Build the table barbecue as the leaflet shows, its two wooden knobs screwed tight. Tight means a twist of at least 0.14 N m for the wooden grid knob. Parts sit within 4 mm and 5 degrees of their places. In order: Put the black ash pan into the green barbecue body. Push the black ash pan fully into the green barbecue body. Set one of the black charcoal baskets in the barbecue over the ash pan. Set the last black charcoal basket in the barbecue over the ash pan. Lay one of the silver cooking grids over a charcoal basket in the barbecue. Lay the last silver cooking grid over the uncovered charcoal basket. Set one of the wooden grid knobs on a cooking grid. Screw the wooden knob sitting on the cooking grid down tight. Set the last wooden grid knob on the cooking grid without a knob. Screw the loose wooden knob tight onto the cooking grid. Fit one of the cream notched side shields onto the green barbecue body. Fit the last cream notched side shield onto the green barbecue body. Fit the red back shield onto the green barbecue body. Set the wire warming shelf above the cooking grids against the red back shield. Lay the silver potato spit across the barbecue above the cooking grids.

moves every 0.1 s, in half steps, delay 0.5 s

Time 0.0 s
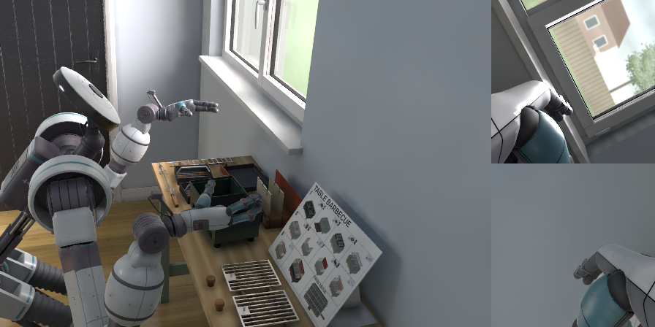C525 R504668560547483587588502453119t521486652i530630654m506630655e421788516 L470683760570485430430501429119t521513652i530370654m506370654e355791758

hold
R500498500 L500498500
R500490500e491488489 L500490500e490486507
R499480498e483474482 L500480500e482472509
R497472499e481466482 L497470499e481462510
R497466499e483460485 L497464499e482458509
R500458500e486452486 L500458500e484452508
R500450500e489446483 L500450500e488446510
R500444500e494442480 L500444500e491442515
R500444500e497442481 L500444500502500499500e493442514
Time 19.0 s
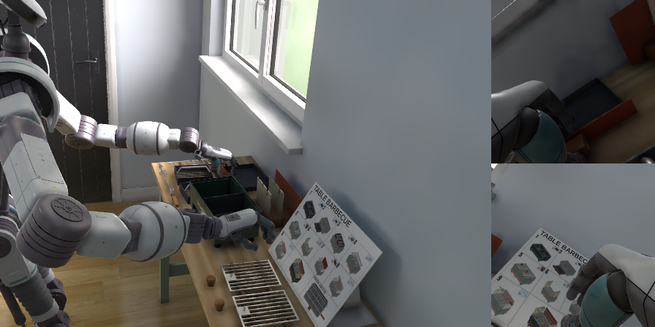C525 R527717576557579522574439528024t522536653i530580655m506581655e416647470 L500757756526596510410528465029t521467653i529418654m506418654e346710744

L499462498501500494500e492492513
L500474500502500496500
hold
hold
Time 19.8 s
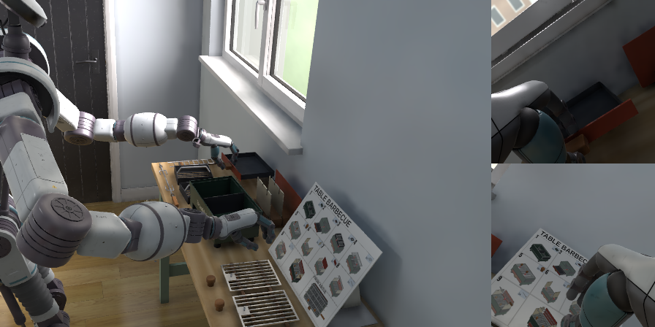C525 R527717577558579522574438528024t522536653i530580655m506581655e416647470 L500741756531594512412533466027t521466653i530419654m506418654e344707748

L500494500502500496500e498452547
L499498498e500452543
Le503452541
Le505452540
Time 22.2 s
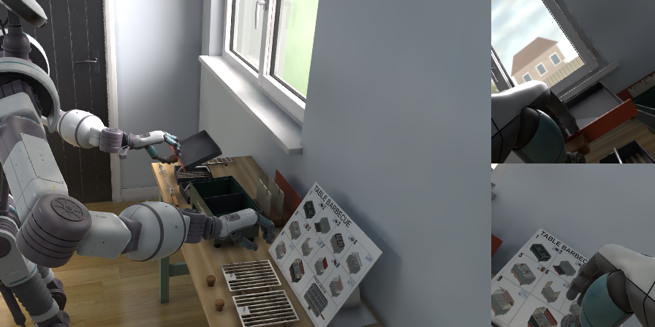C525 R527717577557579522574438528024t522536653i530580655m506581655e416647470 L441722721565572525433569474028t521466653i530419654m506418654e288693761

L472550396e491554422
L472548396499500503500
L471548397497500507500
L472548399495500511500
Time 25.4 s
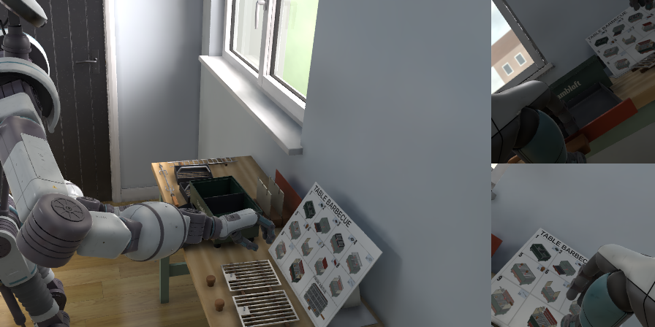C525 R527717576557579522574439528024t522536653i530580655m506581655e416647470 L437759640553582522424557470027t522466653i530419654m506418654e298737695

L507490503499500503500
L507490503
L506492501500500500500
hold
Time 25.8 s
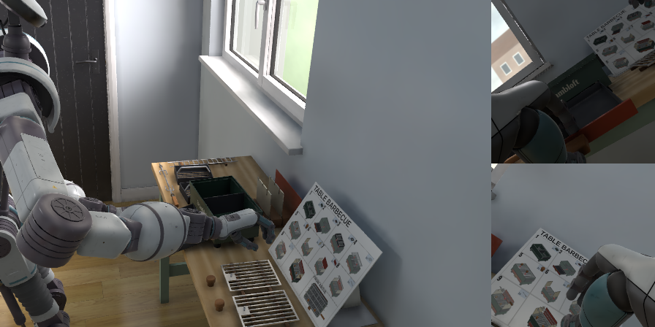C525 R527717577557579522574439528024t522536653i530580655m506581655e416647470 L438760641552582522423557471027t522466653i530419654m506418654e299737695

hold
hold
L506484501497498507500
L512472504494498513500e527504494
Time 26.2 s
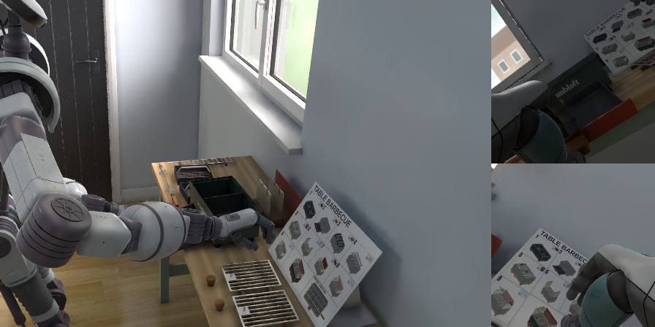C525 R527717577557579522574439528024t522536653i530580655m506581655e416647470 L440759641550584521422555470027t522466653i530419654m506418654e300738695

L521462510490498518500e543504493
L528462513490498521500
L539464515493500519500
L547470520495500515500
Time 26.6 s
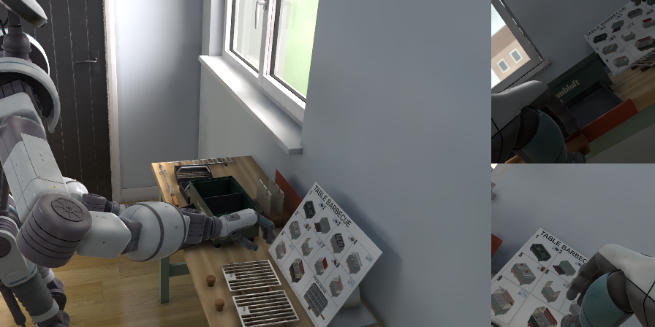C525 R527717577557579522574439528024t522536653i530580655m506581655e416647470 L440759641550584521422554470027t522466653i530419654m506418654e301738695

L553482522
L555492521498500501500e549498506
L554498524e547496512
L551496524e543496510
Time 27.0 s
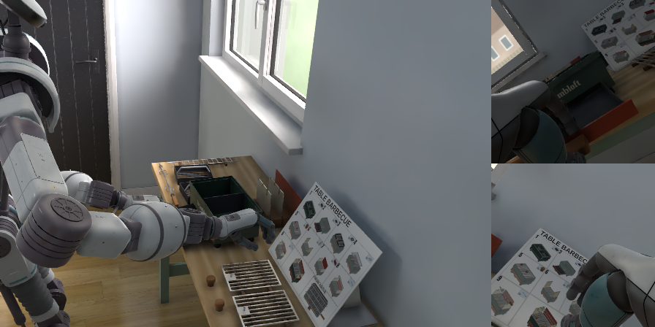C525 R527717577557579522574438528024t522536653i530580655m506581655e416647470 L443753643539591516416542466027t522466653i530419654m506418654e308739693

L544496519e535496506
L536496515e527496504
L519498507e516496502
hold
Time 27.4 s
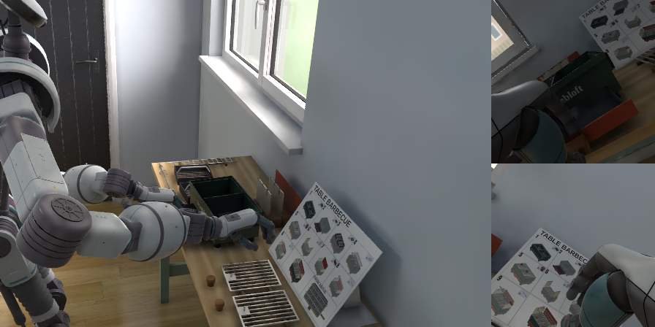C525 R527717576557579522574439528024t522536653i530580655m506581655e416647470 L454749647531594514413534465027t522466653i530419654m506418654e320739692

L498498501
hold
L498498501500500500500t502476493i500515496m500509497
Lt501492498i500505499m500503499
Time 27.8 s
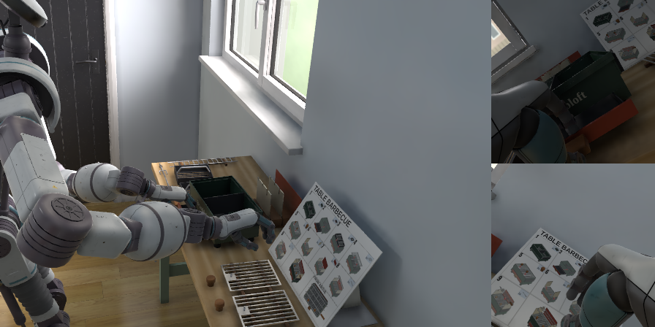C525 R527717577557579522574439528024t522536653i530580655m506581655e416647470 L462749651531594513413534465027t522466653i530419654m506418654e327738694

Lt500501500i500499500m500499500
hold
Li500499500m500499500
L500500500t500500499i500499500m500499500
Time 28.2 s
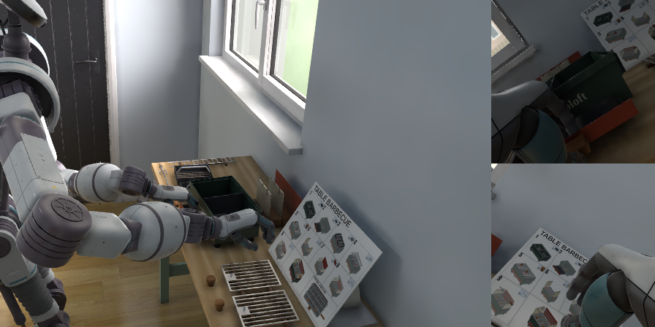C525 R527717576557579522574439528024t522536653i530580655m506581655e416647470 L464749651532594513413534465027t522466653i530419654m506418654e328738694

Lt500502500i500497500m500497500
Lt500504500i500496500m500496500
hold
Lt500502500i500499500
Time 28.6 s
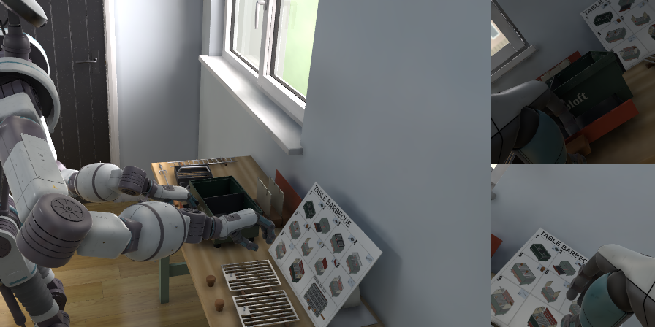C525 R527717576557579522574439528024t522536653i530580655m506581655e416647470 L464749651531594513413534465032t522469653i530417655m506417655e328738694

L500498500
L500482500t500499500i500499500
L499466498
L488462493503500493500
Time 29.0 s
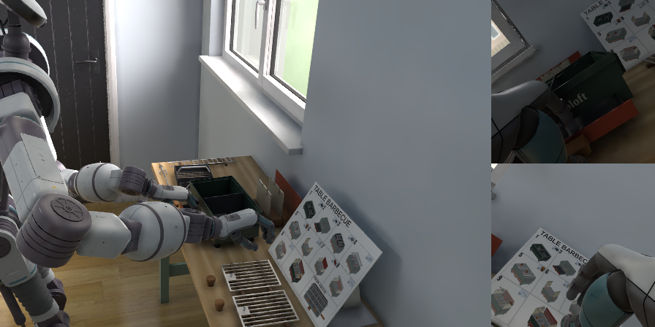C525 R527717576557579522574439528024t522536653i530580655m506581655e416647470 L464749651532594513413534465036t522471653i530414655m506414655e328738694

L474474486506500487500
L461496480508500480500e449504503
L454514478511500476500e437502506
L451526477511500476500e430500503
L454530478509500477500e433500501
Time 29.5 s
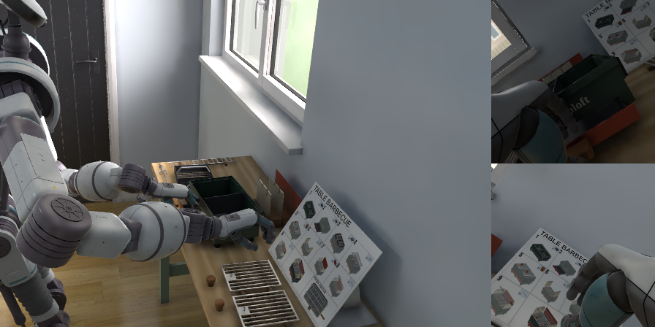C525 R527717577557579522574439528024t522536653i530580655m506581655e416647470 L464746651532594513413534465039t522472653i530412655m506412655e329738694

L466540482508500483500e450498500
L481550489505500489500e468498502
L503542501
L517530508
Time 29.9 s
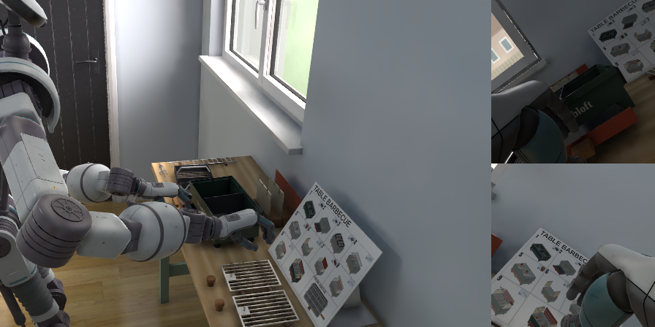C525 R527717576557579522574439528024t522536653i530580655m506581655e416647470 L457743648543588518418547467039t522472653i530412655m506412655e320739694

L527514511
L529506512
L529502512
L530500513
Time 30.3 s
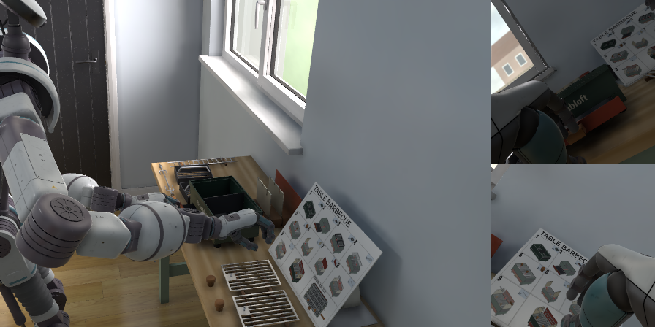C525 R527717576558579522574438528024t522536653i530580655m506581655e416647470 L451751645554581523425558469039t522472653i530412655m506412655e309739694

L530500513m500498500e526498507
L530500513e527498508
L527500511m499497501e523498506
L520502508
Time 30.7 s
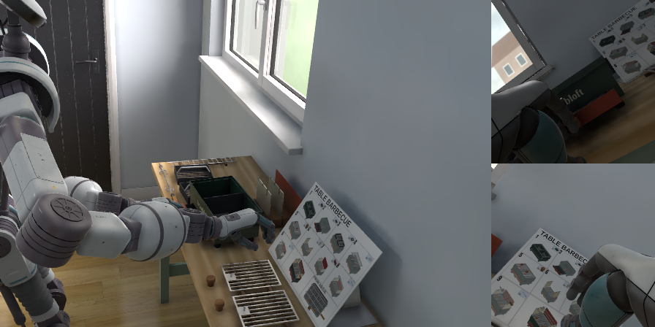C525 R527717577557579522574438528024t522536653i530580655m506581655e416647470 L455755646554581523425559469039t522472653i530412655m506413654e312739694

L513500506
Lm500495501
Lm500494502
Lm500493502
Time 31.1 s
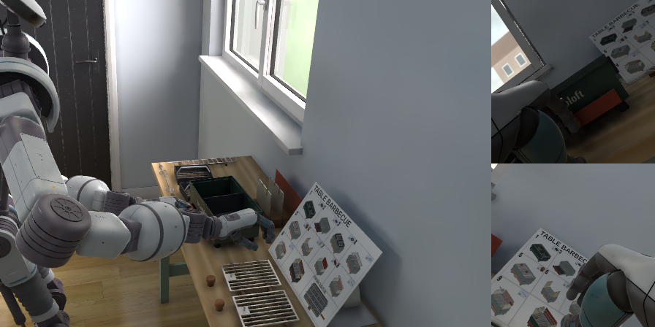C525 R527717576558579522574438528024t522536653i530580655m506581655e416647470 L461754649554581523425559469039t522472653i530412655m506414654e317738695

L504500502m500492502
L492484498
L480464492m500491502
L470454487m500496501
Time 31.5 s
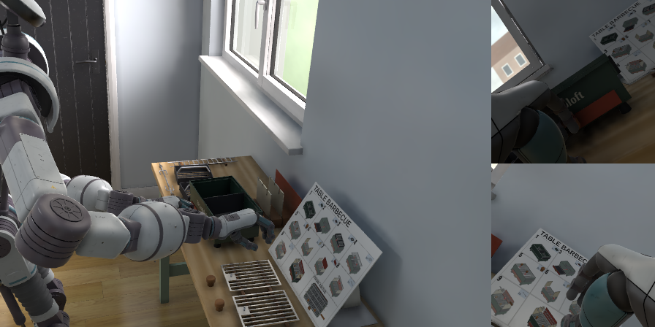C525 R527717576558579522574438528024t522536653i530580655m506581655e416647470 L463754650554581523425559469037t522472653i530413654m506416653e318738695

L467454486m500503500e487502499
L477470491
Lm500504499
hold
hold
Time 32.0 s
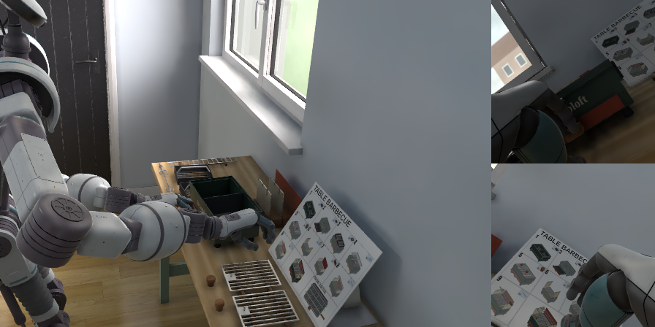C525 R527717577557579522574439528024t522536653i530580655m506581655e416647470 L461750649554581523425559469042t522472653i530412655m506408655e317738695

L498482523501510502500i500502500m500502500
L497462550501522504500t500496500i500505500m500505500
L497446579503534508500t500493500i500505500m500505500e504450648
L498442592504544509500t500496500i500505500m500505500e500430670
